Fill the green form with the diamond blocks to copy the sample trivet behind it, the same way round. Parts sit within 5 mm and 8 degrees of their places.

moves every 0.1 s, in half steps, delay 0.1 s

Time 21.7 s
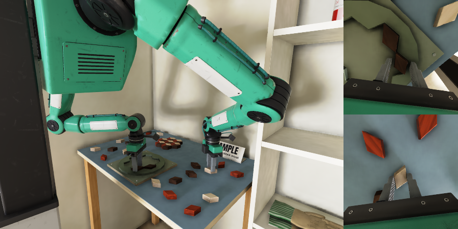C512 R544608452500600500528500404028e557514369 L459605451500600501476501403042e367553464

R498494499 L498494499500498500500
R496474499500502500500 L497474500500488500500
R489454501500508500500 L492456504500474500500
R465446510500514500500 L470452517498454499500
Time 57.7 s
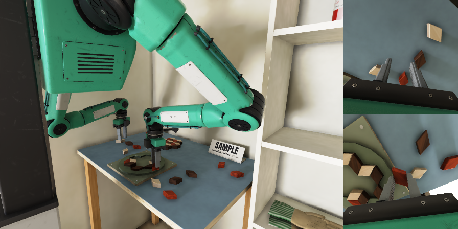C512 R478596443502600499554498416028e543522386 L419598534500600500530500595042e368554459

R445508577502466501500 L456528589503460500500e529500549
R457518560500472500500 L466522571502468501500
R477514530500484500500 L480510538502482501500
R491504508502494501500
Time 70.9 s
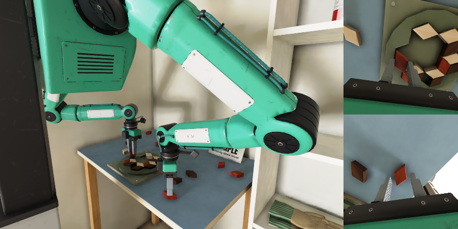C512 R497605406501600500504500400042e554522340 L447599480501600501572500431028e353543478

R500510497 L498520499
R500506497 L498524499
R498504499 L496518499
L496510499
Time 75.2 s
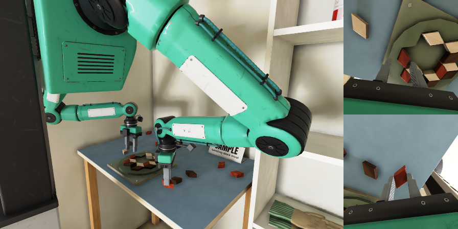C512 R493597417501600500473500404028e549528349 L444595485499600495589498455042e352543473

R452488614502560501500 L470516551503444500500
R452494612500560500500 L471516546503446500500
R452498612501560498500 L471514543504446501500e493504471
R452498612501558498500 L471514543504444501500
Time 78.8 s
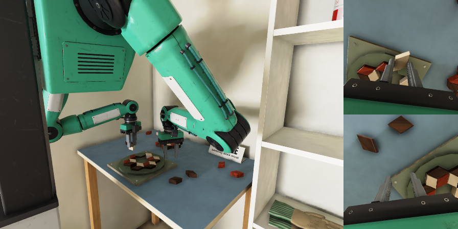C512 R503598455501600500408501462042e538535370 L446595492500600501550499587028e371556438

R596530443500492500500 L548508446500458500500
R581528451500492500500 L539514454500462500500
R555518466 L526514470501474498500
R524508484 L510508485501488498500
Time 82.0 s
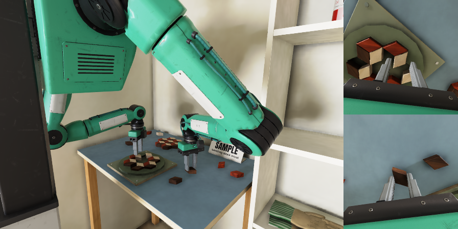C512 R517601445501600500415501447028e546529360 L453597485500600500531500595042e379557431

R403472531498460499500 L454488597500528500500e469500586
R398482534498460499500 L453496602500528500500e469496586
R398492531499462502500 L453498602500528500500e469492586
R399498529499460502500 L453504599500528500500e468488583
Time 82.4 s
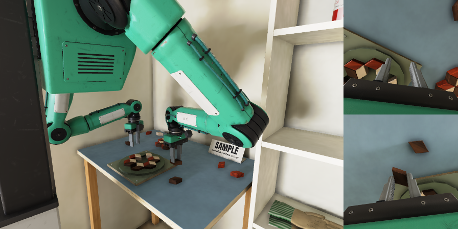C512 R498596452501600500433501426028e541530374 L444595506500600500550500587042e372556449

R399498529500460500500 L453512599500528500500e469484579
R399498529500460500500 L454522600501528498500e472480576
R399498529502462501500 L453528599501528498500e475478573
R406504527502464501500 L456528591501526498500e480478567
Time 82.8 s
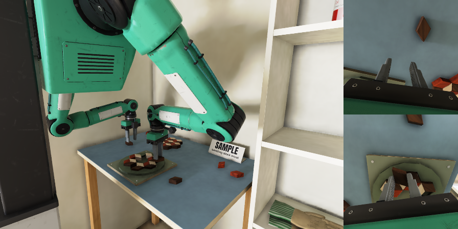C512 R477596459501600499457500410028e532531388 L435599527500600500566500575042e366552465

R420514524500468500500 L464522577500522500500
R446518514500476500500 L474514552500516500500
R476510503 L489504522
L497498503503502500500
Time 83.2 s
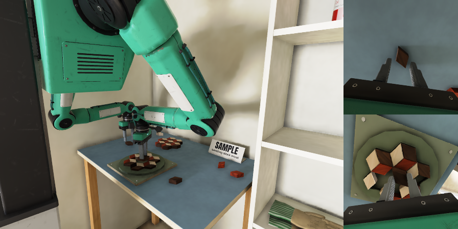C512 R463599464501600499477500403028e524532396 L428603542500600500576500565042e364549474

hold
R500498497
L500502497
R500502500502500501500 L500508497
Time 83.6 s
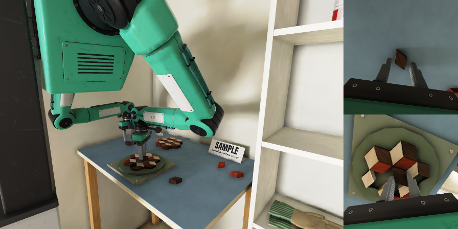C512 R463599464501600500477500403028e524532396 L428603542500600501576499564042e364549473

R501512498 L501510496
R501526496 L502510494
R500526494 L501508496
R500514494 L500508497
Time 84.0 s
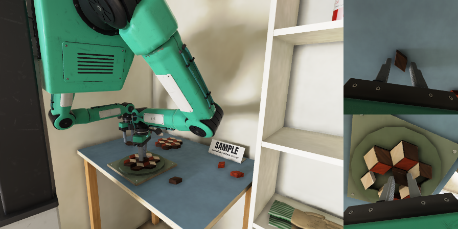C512 R463603464500600500477500403028e523533395 L429606541500600501576499564042e364549473

R501504496
L500502497
hold
hold
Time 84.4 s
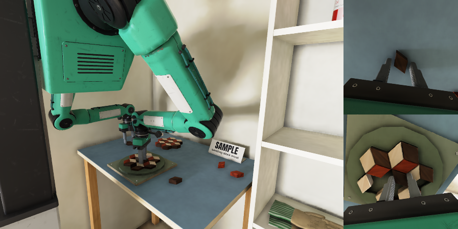C512 R463604463500600500477500403028e523533395 L428607542500600501576499564042e365550472

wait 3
L500496497
hold
L500496497
hold
hold
R500498497500500500514 L500498497500500500460
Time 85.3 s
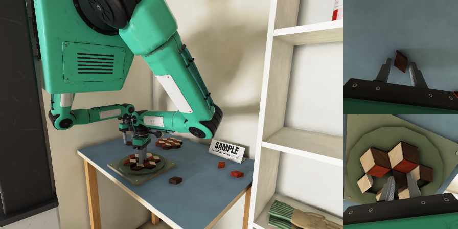C512 R463604463500600500477501403028e523533395 L429607541500600501576499564042e365550472

L500498497500500500460
L500498497500500500472
hold
R500486497 L501484496500498500500
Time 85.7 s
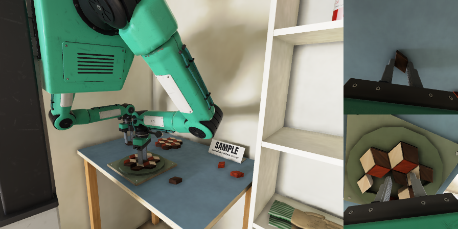C512 R463604463500600500477500403042e523533395 L429607541500600500576500564028e365550472

R501464496e508496499 L501462493500494500500
R514454486500502500500 L514450475500486500500
R534462469500504500500 L532450443500478500500
R556478453500506500500 L553458413500474500500
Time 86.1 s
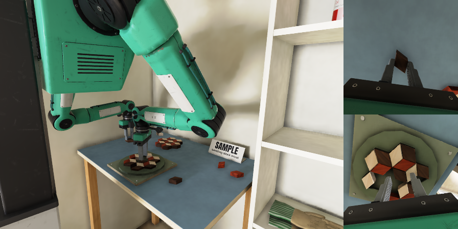C512 R466597461500600500475500403042e528532392 L431598536501600500570499571028e366551469

R566490444 L564470397502472501500e538524440
R571500442500504500500 L566482391500472500500e543524434
R568506442500506500500 L565492393500472500500e547522430
R566514444498506499500 L564498391500472500500e549520424
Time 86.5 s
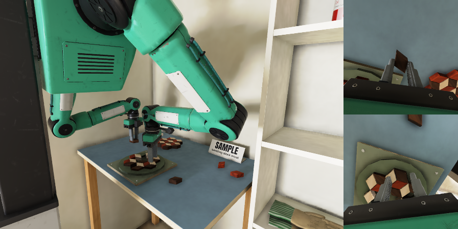C512 R480596449500600501472501404042e539530379 L445594515500600501554499584028e374556455

R569520443498504499500 L565500390500472500500e552514421
R569526443500504500500 L566500388498472499500e553510419
R569526441500506500500 L568498390500472500500e553504419
R562524445 L561504400500474500500e548500425
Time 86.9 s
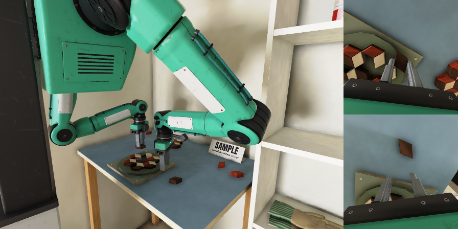C512 R494601437500600500468500405042e547527364 L458595492500600501536499593028e384558438

R555520454500504497500 L551516415500476500500e540496434
R536514470501504498500 L535520440498484499500
R514506486500502500500 L515510470
R501500498
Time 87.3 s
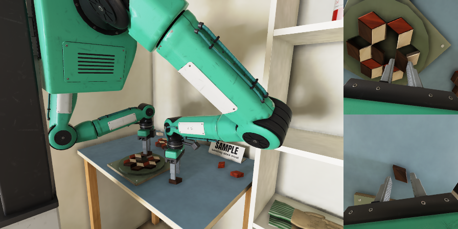C512 R503604430500600500466501406042e551525356 L467597478500600500524500597028e390557427

hold
hold
hold
hold
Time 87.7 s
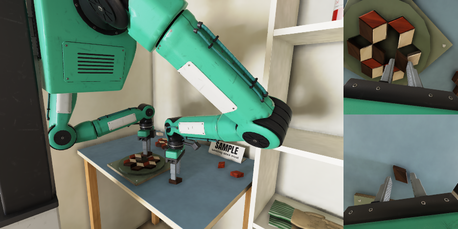C512 R503604431501600500466500406042e551525356 L466598479500600500525500597028e389557427

R498498499 L499500502
hold
hold
hold
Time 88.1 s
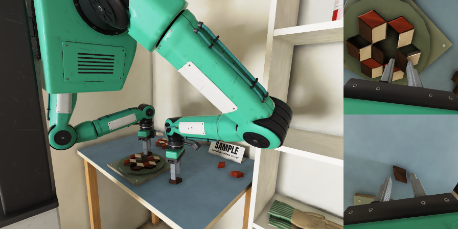C512 R503604431501600500466500406042e551525356 L466598479500600500525500597028e390558427

R497504500 L497502500
R497510500 L497506500
R497512500 L497510500
R498510499 L497514500500498500500
R498510499 L498518499
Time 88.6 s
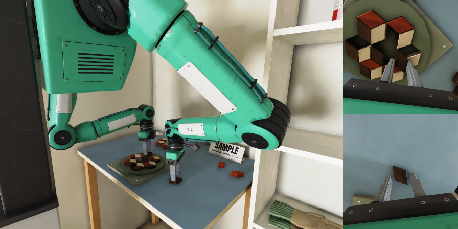C512 R502606431501600500466500406042e550526356 L466599479500600500525500597028e389557427

R498508499 L498520499
R497504500 L500514500
L500506503
hold
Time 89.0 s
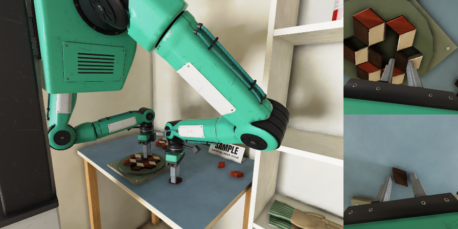C512 R502608431501600500466500406042e550526356 L466603479500600500524500597028e389557427

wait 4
R497498500
hold
hold
hold
L498498499
hold
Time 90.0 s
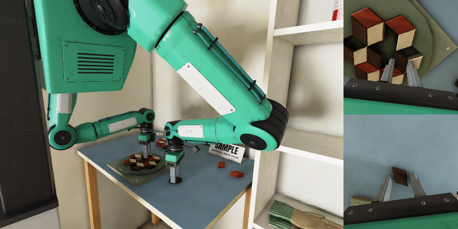C512 R502608431501600500466500406042e549526356 L466603480500600500524500597028e389557427

hold
L498498499
R497498500500500500460 L498498499500500500514
R497498500500500500460
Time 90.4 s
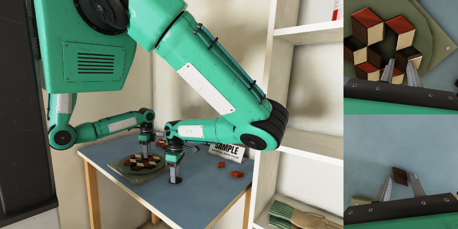C512 R502608431501600500466500406036e549526356 L467603480500600500524500597029e389557427

R498500499500502500464
hold
R498486499500500500500 L499486502
R497464500 L497464503500502500500
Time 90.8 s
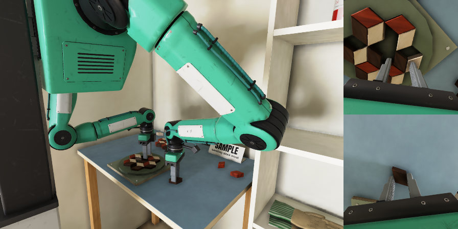C512 R502607431500600500466500406028e550526356 L467602480500600500524500597042e390558427

R487450510501498498500 L499454526500506500500e511506530
R471450522500496500500 L502464562500510500500e517510564
R453460536498496499500 L504480598500516500500
R445472546498496499500 L505492617500520500500
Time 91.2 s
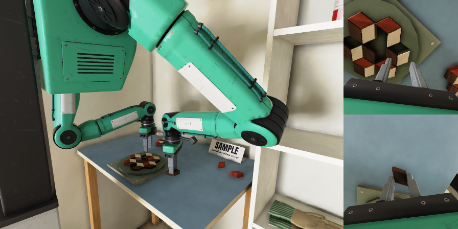C512 R497598435501600500468500405028e550525362 L467595491500600500531500595042e393559438

R441484547 L506498626500522500500
R441492547500496500500 L506498626500520500500
R441496544 L506498623500520500500e521490608
R441498544502496501500 L507498621501522498500e519484608
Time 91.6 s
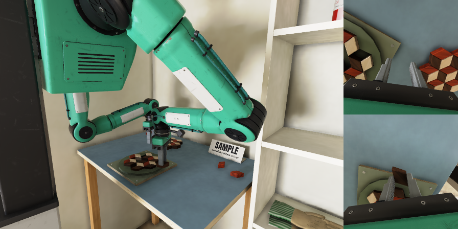C512 R485596446501600500470500405028e543528375 L469595518500600500545500589042e398558460

R441498544 L507498624501522498500e521476605
R443498546500496500500 L507496624501522498500e526470599
R443498546 L507496624501520498500e529466598
R441498544500496500500 L507498624501520498500
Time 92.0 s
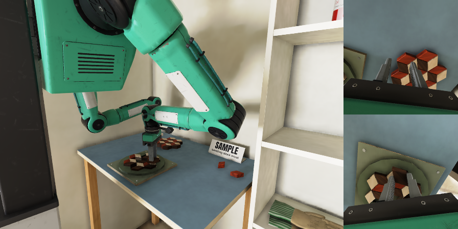C512 R474596456501600499472500404028e534530387 L471595544500600500558500581042e403553481

R442498543 L508500623502522501500
R442498543502496501500 L507506621502522501500
R444500544e445506546 L508516620501522498500
R444502544502496501500 L508526620501520498500
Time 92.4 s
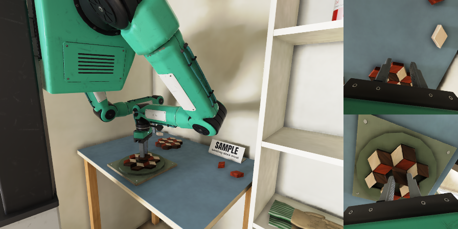C512 R462596466501600500475500403028e523531398 L473597570500600499570500571042e411542500

R447508541 L508530614503520500500
R455514535501498498500 L506526597503518500500
R469512521 L505516562503512500500
R486504507 L502504525
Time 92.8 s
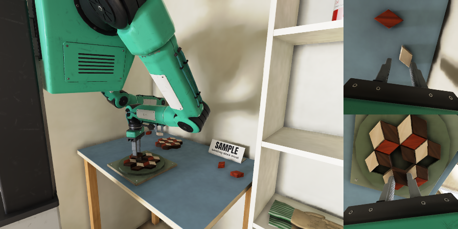C512 R453599474501600500476500403028e513531405 L475603591500600499578500562042e424527514

hold
hold
R500498497
hold
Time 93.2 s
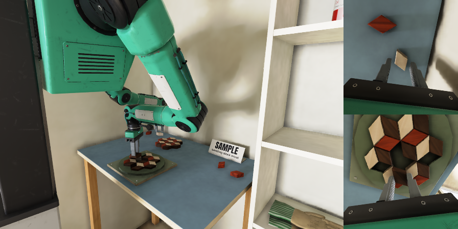C512 R452599474501600500476500403028e513531405 L474603592500600500578500562042e425526515

hold
R501500498 L501496496
hold
L500496494
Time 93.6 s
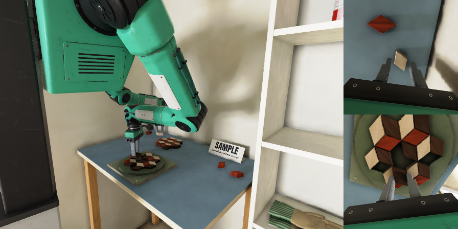C512 R452599474501600500476500403028e513531406 L475603592500600501578500562042e425526515

hold
hold
R500500497500498500500 L500502497
R498504499 L500506497
R498508499502498501500 L500510494
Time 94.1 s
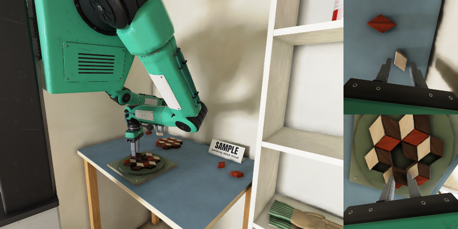C512 R452600474501600500477500403028e513531406 L475604592500600501578500562042e426526515

R498512499 L500508494
R500516497 L498508496
R500520497 L498504496
R498520499 L498502496
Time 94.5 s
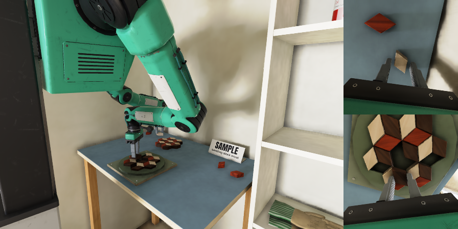C512 R452603474501600500478501403028e512532405 L475606592500600501578500562042e427525515

R497506500
R497500497
hold
hold
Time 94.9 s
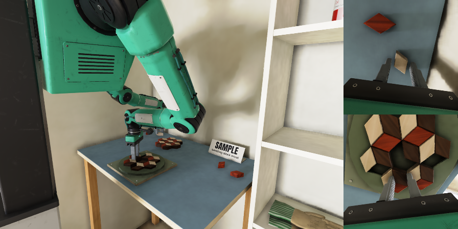C512 R452604474501600500477501403028e512533405 L475607592500600501578500562042e427525515

hold
hold
hold
L498494496
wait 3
R500498497500500500514 L498496496500500500460
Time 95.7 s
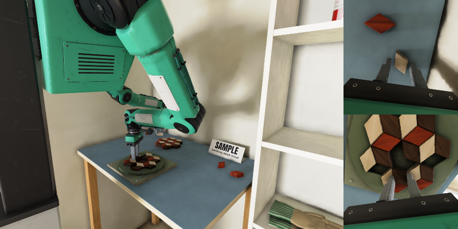C512 R452604474501600500477501403028e512533405 L475606592500600501578500562042e426525515

L498496496500500500460
L498496496500500500468
hold
R501484496500504500500 L500484494
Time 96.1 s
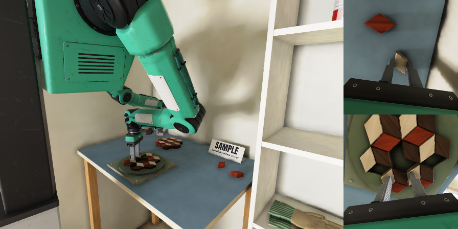C512 R452604474500600500477500403042e512533405 L475606592500600500578500562028e426525515

R504462495500510500500 L499462492
R522454495500522500500 L498448472501504498500
R555464494500534500500e534502476 L493448437501506498500
R586478492500544500500e544506461 L491458403500508500500
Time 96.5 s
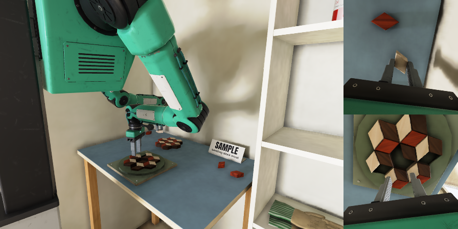C512 R457597474500600500463500407042e516532403 L474598586501600501580499560028e418533510

R603490490500546500500 L491470384499510502500
R608498490500546500500 L492482377497512500500
R611500492500546500500 L491494374497512500500e444548436
R609500493501546498500 L488500375499512502500e447540436
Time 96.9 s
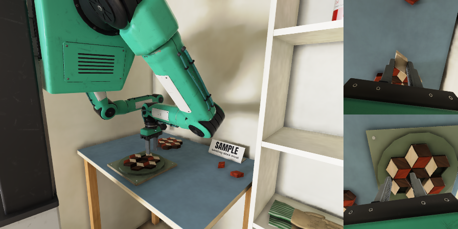C512 R479596472500600500434500424042e527532393 L472594562501600501584499554028e405545496

R609498493501546498500 L488500375499510502500
R608498490500544500500 L490500376498510499500
R610500491500544500500 L491500374498512499500
R610500491500546500500 L490500376500512500500
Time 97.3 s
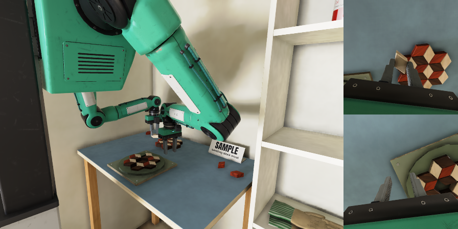C512 R502596471500600500414500450042e535531384 L470594537501600501588499547028e394552481

R608500490500546500500e523496470 L492500377499512502500
R610498491500546500500e521496473 L490500376499512502500
R607498491501544498500 L489498377500510500500
R610504491501544498500 L492498377500510500500
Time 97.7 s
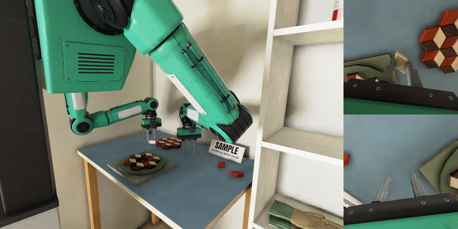C512 R525596469500600500402500481042e540530378 L467594511501600501592499540028e386556467

R608516490500546500500 L490500379499510502500e469506444
R610524491500546500500 L490500379499512502500e469504447
R609528493500546500500 L490500379498512499500e469502444
R599528495501542498500 L491504387498510499500e473500445
